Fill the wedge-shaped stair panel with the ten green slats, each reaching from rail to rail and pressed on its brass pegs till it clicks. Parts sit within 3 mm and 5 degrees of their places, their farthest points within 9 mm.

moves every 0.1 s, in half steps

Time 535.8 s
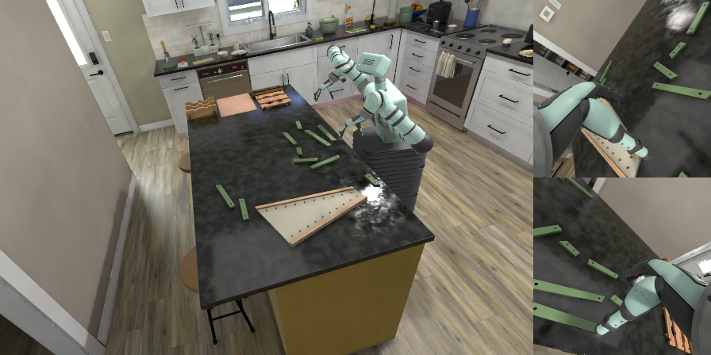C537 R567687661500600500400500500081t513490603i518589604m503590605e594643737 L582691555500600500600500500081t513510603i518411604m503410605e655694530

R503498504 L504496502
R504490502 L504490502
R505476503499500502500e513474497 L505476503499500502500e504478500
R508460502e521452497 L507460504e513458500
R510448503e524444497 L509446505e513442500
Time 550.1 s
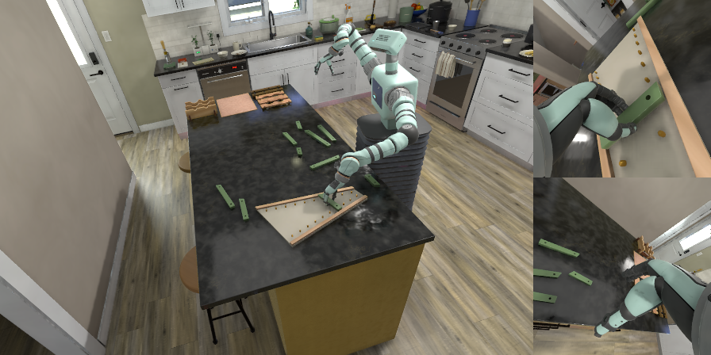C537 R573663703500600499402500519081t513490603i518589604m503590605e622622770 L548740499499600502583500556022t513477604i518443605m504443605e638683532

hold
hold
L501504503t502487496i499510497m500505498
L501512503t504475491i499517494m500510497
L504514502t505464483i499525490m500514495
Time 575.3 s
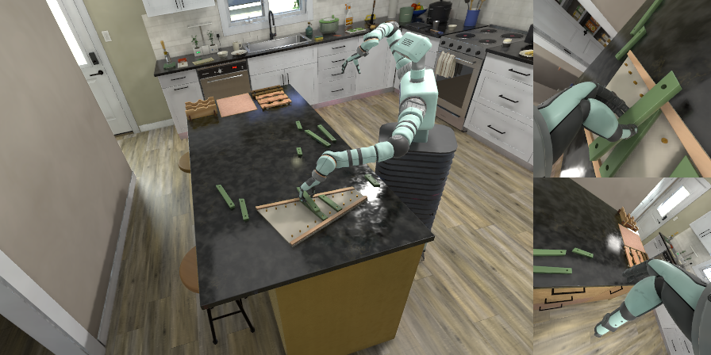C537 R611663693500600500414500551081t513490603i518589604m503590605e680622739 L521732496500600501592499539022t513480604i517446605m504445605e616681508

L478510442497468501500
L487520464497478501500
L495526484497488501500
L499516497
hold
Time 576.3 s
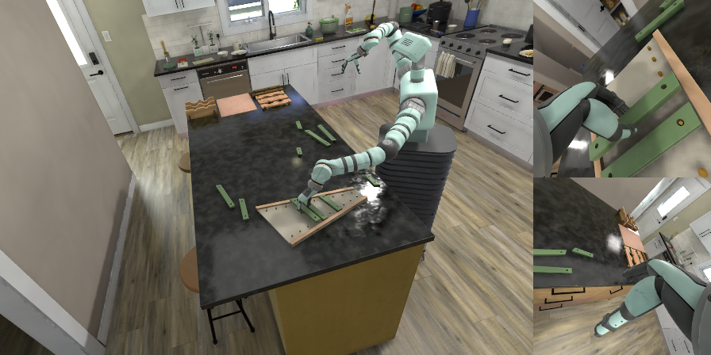C537 R611663693500600500414500551081t513490603i518589604m503590605e680622739 L517737486498600503584500555022t513480604i517446605m504445605e610687513

L504500502
L504502502
L504504502
L504506502
L502506501502500501500
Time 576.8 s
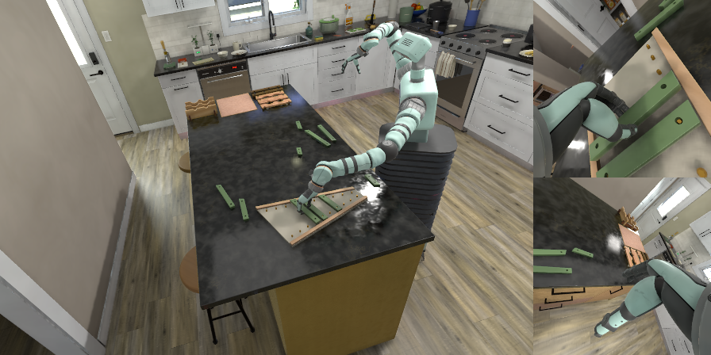C537 R611663693500600500414500551081t513490603i518589604m503590605e680622739 L517739486498600503584500555021t513480604i517446606m504445605e610688513

hold
hold
hold
hold
L504502502t501485496i500511496m500504498
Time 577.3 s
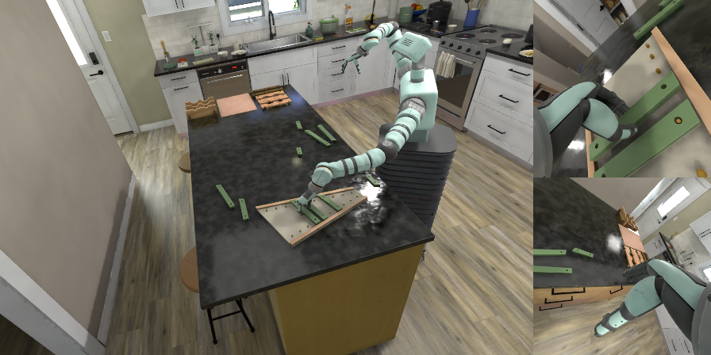C537 R611663693500600500414500551081t513490603i518589604m503590605e680622739 L517740486498600504584500555021t513480604i517446606m504445605e610689513

L504510502t502474491i500518493m500509496
L504514502t504463483i499526488m500513494
L504516502t504462482
L503522504
L504528502i498526488
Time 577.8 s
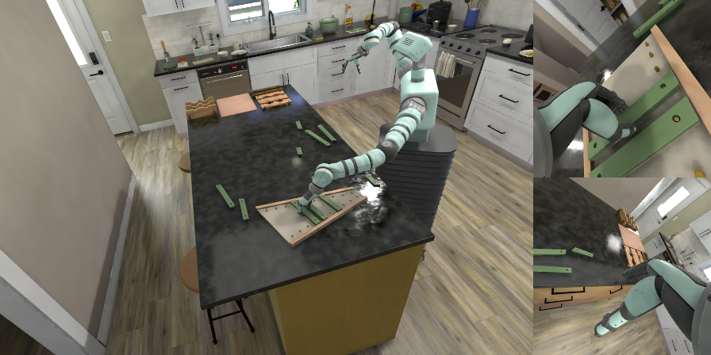C537 R612663693500600499414500551081t513490603i518589604m503590605e680622739 L517742487497600504584501555019t512478604i518447605m503446604e609690514

L502528501t505463482
L500526500
L500512500
L501500498
L500494500
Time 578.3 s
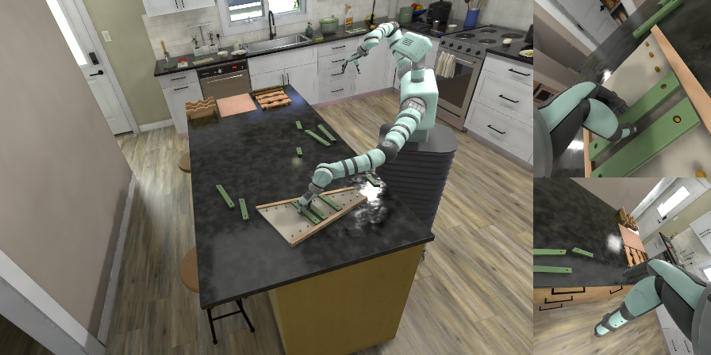C537 R611663693500600500414500551081t513490603i518589604m503590605e680622739 L517742487497600504584500555019t512479604i518447605m503446604e609690514

L502490501
L502488501
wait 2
L504490502
Lt503470489i499519492m501509497
L504492502t501489498i499507498m500503499
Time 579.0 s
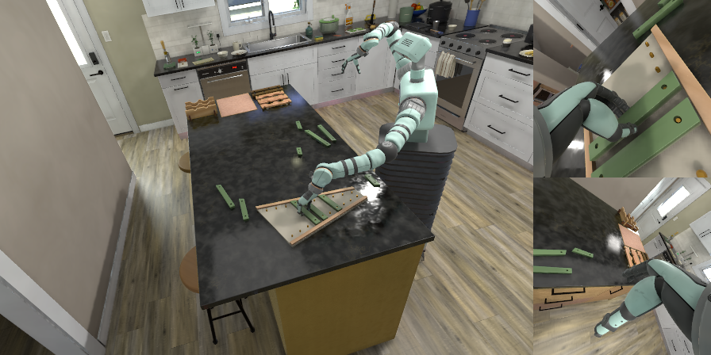C537 R611663693500600500414500551081t513490603i518589604m503590605e680622739 L517741486498600504584500555020t513479604i520447605m503446605e610689513

L504496502t500501500i499500500m500499500
Lt500501500i499499500
Lt500501500i500498500m500498500
L504494502t500501500i500498500m500498500
L504490502t500504499i500494499m500494499
